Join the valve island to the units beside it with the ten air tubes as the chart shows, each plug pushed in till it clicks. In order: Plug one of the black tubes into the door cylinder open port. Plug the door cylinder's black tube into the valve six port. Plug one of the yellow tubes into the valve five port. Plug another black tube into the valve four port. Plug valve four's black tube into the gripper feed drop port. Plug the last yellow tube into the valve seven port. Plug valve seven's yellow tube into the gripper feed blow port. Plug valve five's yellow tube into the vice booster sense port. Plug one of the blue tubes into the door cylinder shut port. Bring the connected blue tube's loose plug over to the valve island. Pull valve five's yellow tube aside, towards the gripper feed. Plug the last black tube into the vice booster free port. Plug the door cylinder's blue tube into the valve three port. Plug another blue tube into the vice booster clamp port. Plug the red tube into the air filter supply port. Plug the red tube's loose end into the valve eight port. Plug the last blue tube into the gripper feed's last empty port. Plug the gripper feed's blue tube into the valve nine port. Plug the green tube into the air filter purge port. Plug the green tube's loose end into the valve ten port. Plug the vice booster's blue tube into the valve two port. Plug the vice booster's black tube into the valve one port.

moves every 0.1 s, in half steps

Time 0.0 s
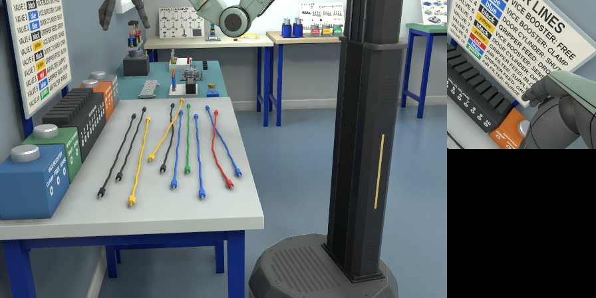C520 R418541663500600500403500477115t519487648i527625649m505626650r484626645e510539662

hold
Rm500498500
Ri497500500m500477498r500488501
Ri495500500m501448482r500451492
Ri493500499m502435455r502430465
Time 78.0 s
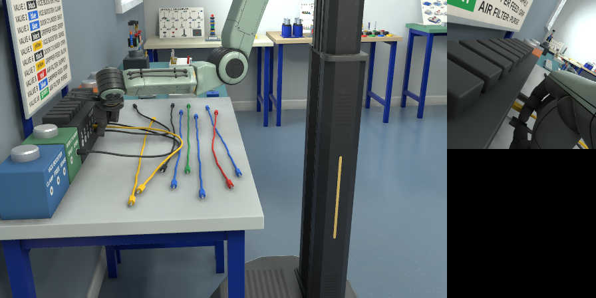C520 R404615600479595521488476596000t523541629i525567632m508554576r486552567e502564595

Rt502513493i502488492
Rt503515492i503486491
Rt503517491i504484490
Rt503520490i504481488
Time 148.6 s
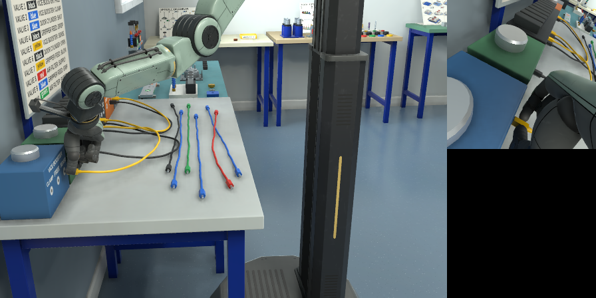C520 R406615519480597487494512599002t523541629i524570632m508554576r486551567e482538556

Rt500496500i500504500
R500500500t500494500i499508499m500499505r500498504
Rt500497500i499508499m500498509r500497507
Rt499499500i499504499m500498509r500498509
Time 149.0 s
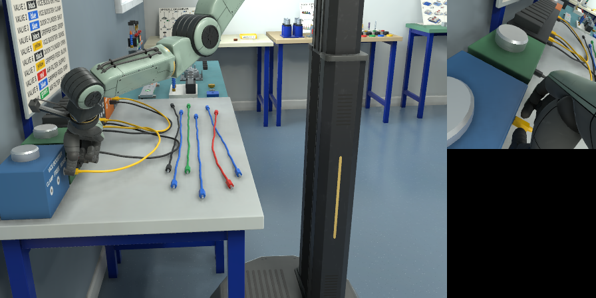C520 R406615519480597487494512599010t523536629i523578631m508553582r486549572e482538556

R506500500500500498500i500499500m500499508r500499507
R524502503m500500505r500500505
R532502503500502498500r500500503
R524502503
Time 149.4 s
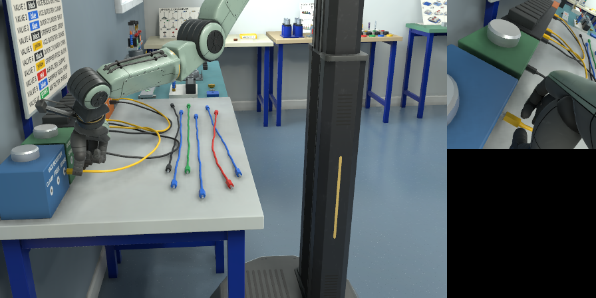C520 R411615519481597487495512599009t522536629i523576631m508552588r486549579e485541557

Rm500500501r500500501
hold
Rt500501500i500497500
Rt500504500i501495500
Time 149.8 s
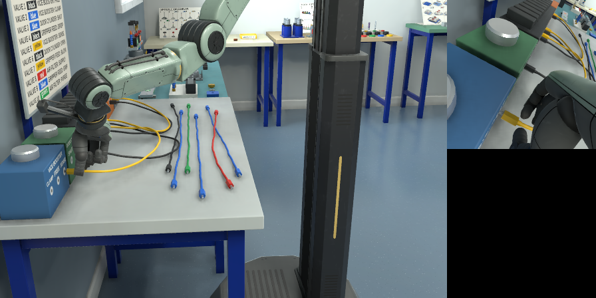C520 R411616519481597487495512599008t522537629i524575631m508552589r486548579e486542558

R500500500i501495500
Ri501495500
Rt500502500i500495500
Rt500502500i500495500
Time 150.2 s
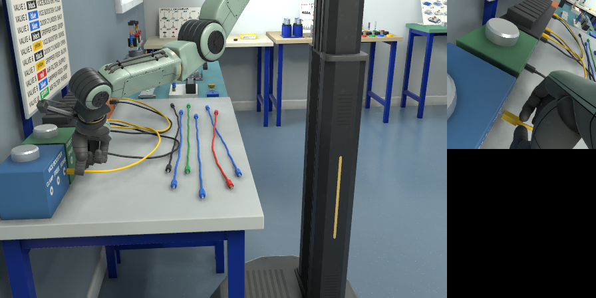C520 R411616519481597487495512599000t522541629i524568631m508552589r486548579e486541557

Rt500503500i500495500
Rt500504500i500499499
Rt500504500i500500499
Rt500504500
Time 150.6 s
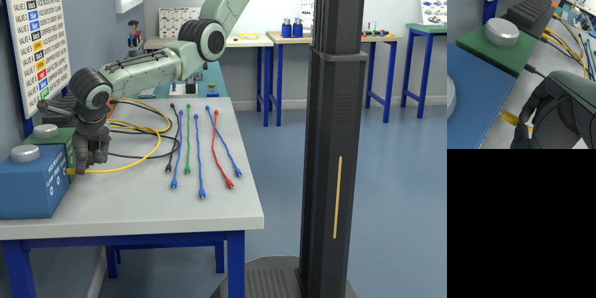C520 R411616519481597487495512599000t522545629i525567631m508552589r486548579e486541558

R496498500t500504500
R486496500t500500499i500499500
R476494499t501503498i501496498m500500499r500500499
R468490495i501495498m500500498r500500498
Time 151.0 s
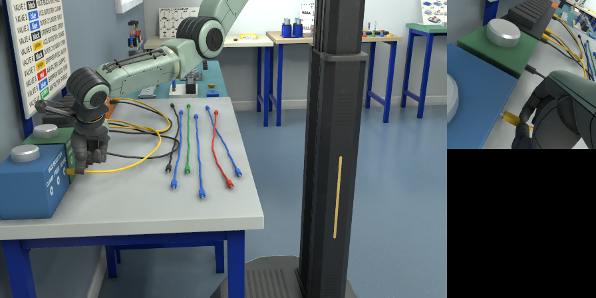C520 R411616519482598488495511599000t521547628i524568631m508552589r486549579e484540557

R462488491m500500497r500500497
R460486491
R468490499m500500498
R466492507t501502499r500500499
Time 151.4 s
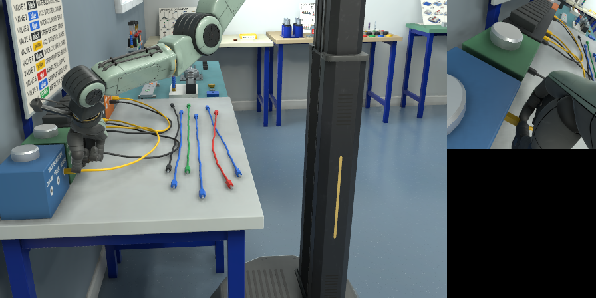C520 R409615518482598488496511599000t522547628i524568632m508552586r486549577e482537555

R466496511t501503498i502493496m500500498
R468500507t501504498i502493496r500501498
R476504501t501505498i501492496
R492504500t501506498m500500499
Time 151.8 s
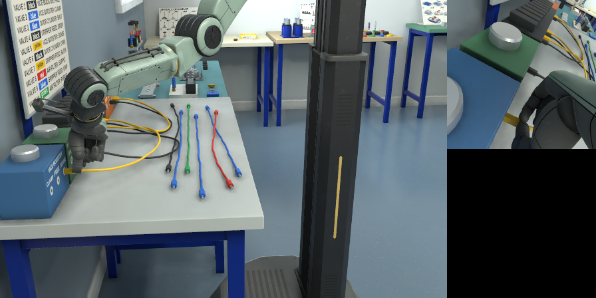C520 R409615519481597488496512599000t522546628i524567632m508552584r486549575e483538556

R504504500i502492495m500500499r500500499
R506504498t502507497i502491495m500500498
Rt502508496r500500499
R504500500
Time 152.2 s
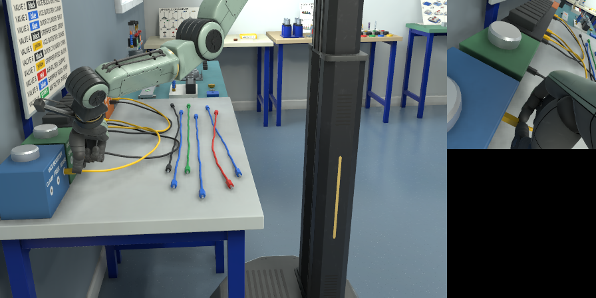C520 R410615519481597487495512599000t523546628i525566631m508552583r486549574e484541557

Rt501510495i502490494m500500499r500500499
hold
hold
Rt500505497i500495496m500500502r500500501
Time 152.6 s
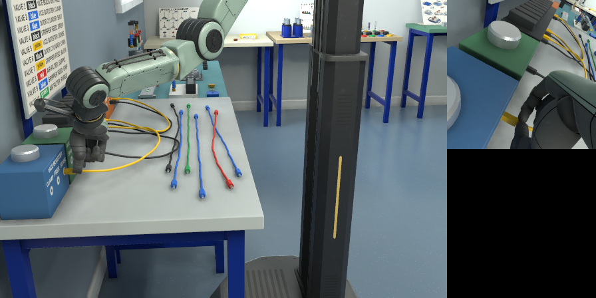C520 R410615519481597487495512599000t523546628i526566631m508552582r486549573e485541557

Rt499497499i499503498m500500506r500499505
R502502500t500493500i499508499m500500507r500499506
Rt500492501i499509500r500499505
Rt500494501i499506501
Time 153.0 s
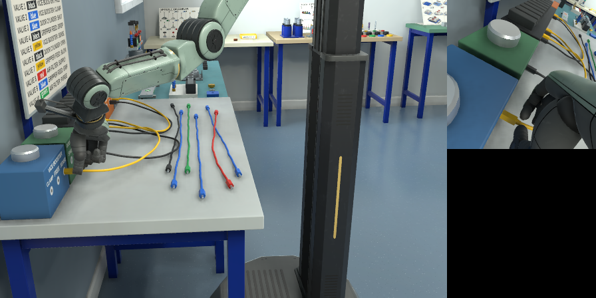C520 R410615519481597487495512599002t523541628i524573630m508552589r486548579e485540557

Rr500500501
hold
R502492502i500499500
R512474504
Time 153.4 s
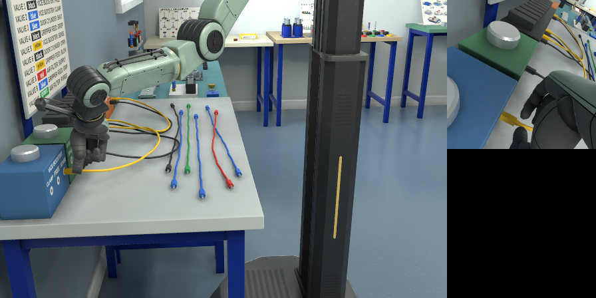C520 R410615519481597487495512599006t522538628i524575630m508552589r486548580e485541557

R524462505500494500500t500501500
R530462505500482500500
R534470509502472502500t500498500i500503500
R540478509504466502500t500496500i499504500
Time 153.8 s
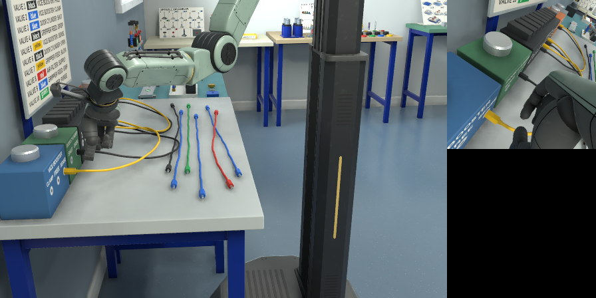C520 R418606520482597485480511597007t522538628i524575630m508552589r486548580e493550563

R546486510504462502500
R546492510502462502500
R546496510502462504500
R548498510502462504500
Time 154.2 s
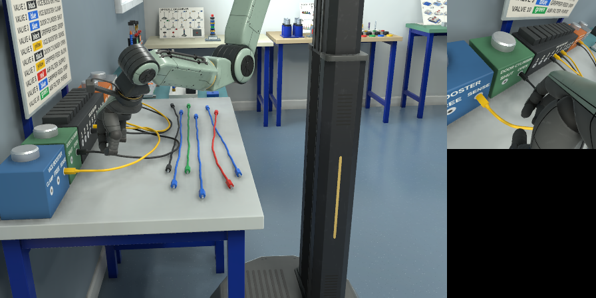C520 R426605522485597482456509589011t522535628i523578630m508552589r486548580e505559573

R548498510502462502500
R546498508502464502500
R546500508502464504500
R546502510502464504500
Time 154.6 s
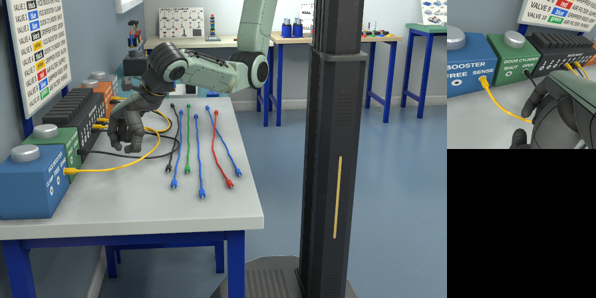C520 R438604524488597480430506571011t522535628i523578630m508552589r486548580e516566584

R546502510500462502500
R546502508500462502500
R546502510500464504500
R546504510500464504500
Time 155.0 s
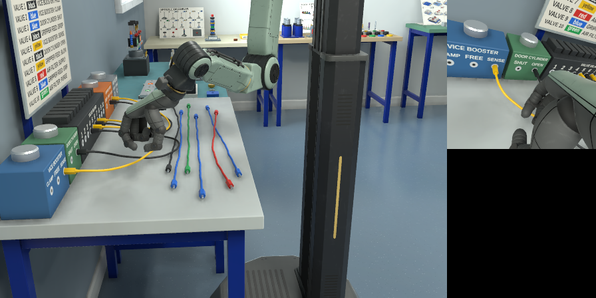C520 R448604526492597478413504548011t522535628i523578630m508552589r486548580e526570596

R546506508500462502500
R544508507498462502500
R542512509498464504500
R542516509498464504500
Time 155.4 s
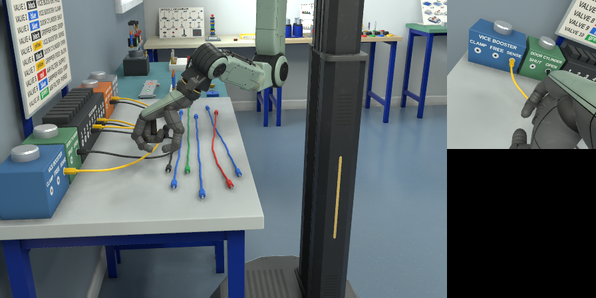C520 R458607528496597476402502522011t522535628i523578630m508552589r486548580e534571609

R540520507498464502500
R532526505498468502500
R524530505498472502500
R518536503498482500500
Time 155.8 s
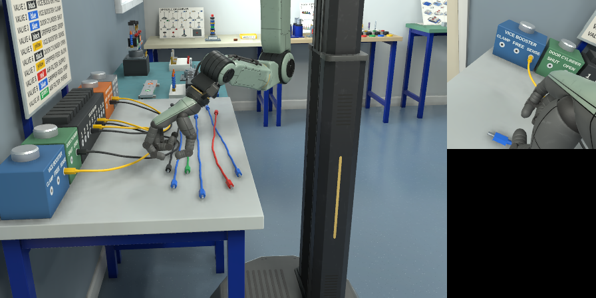C520 R465612529501597475400500499011t522535628i523578630m508552589r486548580e540570619

R512536502498490500500
R506520502
R502506502
hold
hold
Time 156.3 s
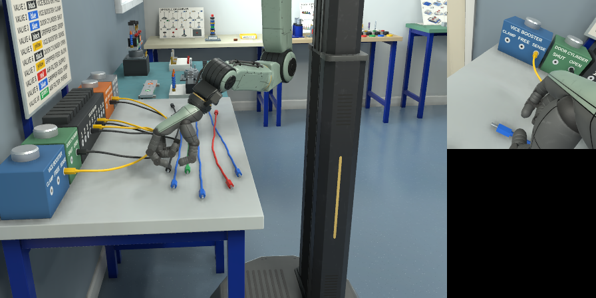C520 R466616529501597474400500496011t522535628i523578630m508552589r486548580e542570622

R500518488
R501536478
R501542480500498500500
R500536486
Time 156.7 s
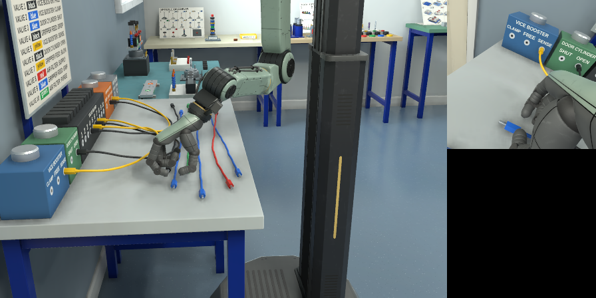C520 R467623526501597474400500495011t522535628i523578630m508552589r486548580e540570620

R500528494
R500520498
R500510500
hold
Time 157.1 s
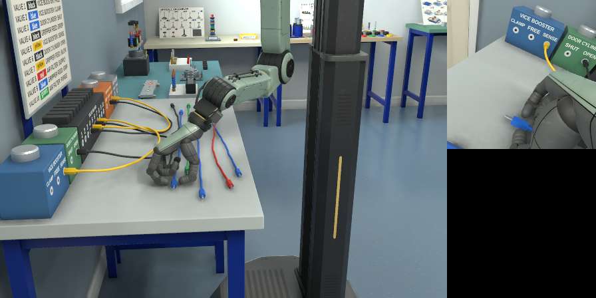C520 R467627525501597474400500495011t522535628i523578630m508552589r486548580e540570619

hold
Rt500503500i501497500
Rt500505500i501495500
hold
Ri500495500
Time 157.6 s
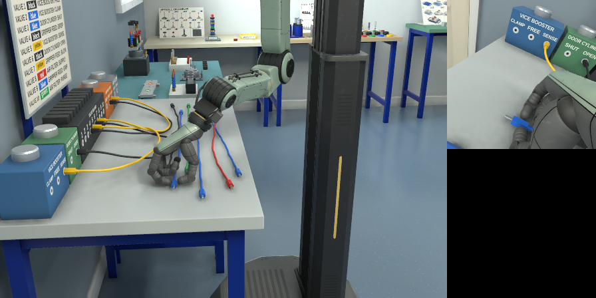C520 R467627525501597474400500495005t522539628i524574631m508552589r486548580e540570619

Ri500495500
Rt500501500i500495500
Rt500502500i501495500
Rt500499499i500499499
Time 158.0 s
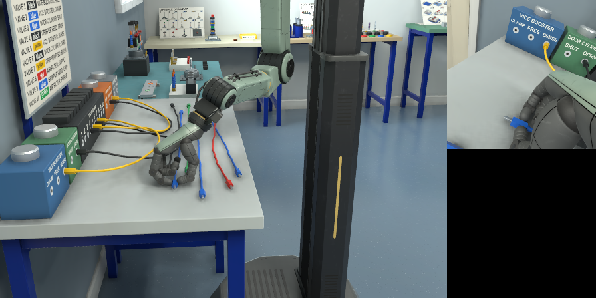C520 R467627525501597474400500495002t522540629i524569631m508552589r486548580e540570619

Rt500502498i500498498m500500499r500500498
Ri500498498m500500496r500500496
R500492500t500504499i500497499
R500476500m500500496r500500496
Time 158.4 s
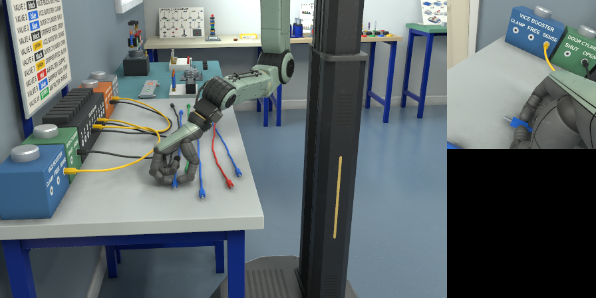C520 R467627525501597474400500495001t522540628i525568630m508552586r486548576e540570619

R500460500t501504499i501496499m500500496r500500497
R500450500t501505499i501495498m500500496r500500497
R500456500m500500496r500501497
R500478500t500506498i501495497m500500496r500501497
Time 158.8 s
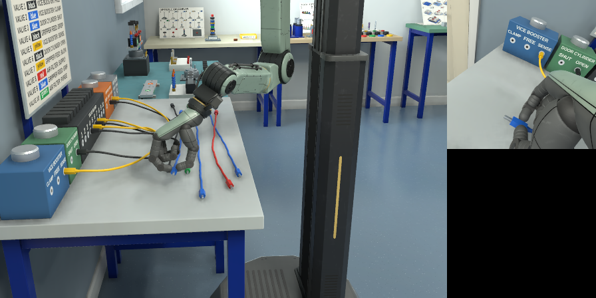C520 R467617525501596474400500495000t523541628i525568631m508553581r486549572e540570619

Rt500505498i501495498m500500496r500501497
Rt500503499i500497499m500501497
Rt500502499m500501500r500501499
Rm500500502r500501501
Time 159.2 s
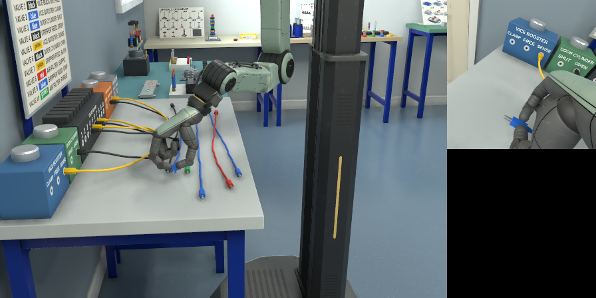C520 R467617525501597474400500495001t522541629i524568631m508553577r486550570e540570619

R496492500500504500500t501504498i501495497m500500503
R488476504500512500500t501508497i502492496m500500501
R484466505502520500500t501509496i502491495m500501499r500501499
R482466505502530498500t501510495i502490494m500501497r500501498
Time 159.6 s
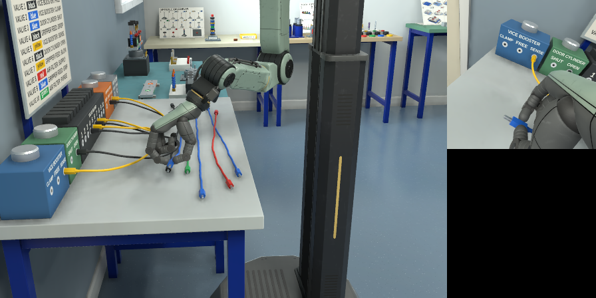C520 R464612525499597474400500504000t523541629i525568631m508553579r486551570e538571617

R478470507502536498500t501512494i502489493
R474474509502536498500t501513494i502487493
R470480509502536498500t501514494
R468484511502536498500t501514493i502486492m500499501
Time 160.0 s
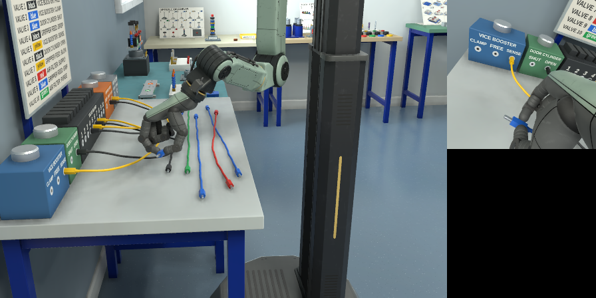C520 R460607527495597475404502527001t523541629i525568631m508554577r486551569e534571609

R466488511502536498500r500499501
R466490513502536498500t502515492i503485491
R466494511502536496500
R466494511502536496500t502516492i503484490
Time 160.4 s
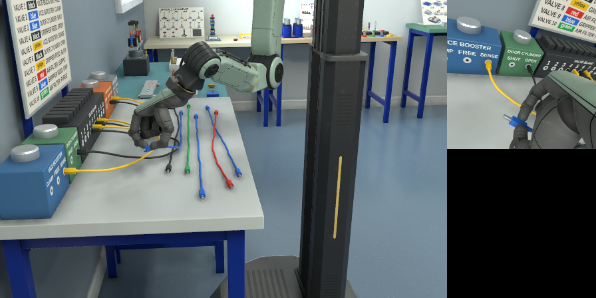C520 R451605530490597478417503555000t523542629i528568632m508553578r486550570e528570600

R466496513502536498500
R464498513502536498500t502517491i500483489
R464500511502536498500
R464502511500536498500t503518490i504482488r500501499
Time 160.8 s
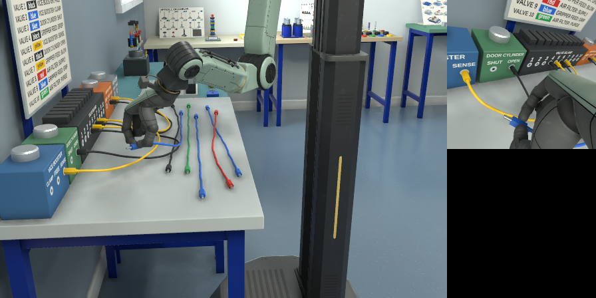C520 R443604533486597482435504576000t523542629i526568632m508553578r486550570e521568591

R466504511500536498500
R466504511500536498500t503519489i503481487m500501499
R466506511500536498500
R464508509500536498500
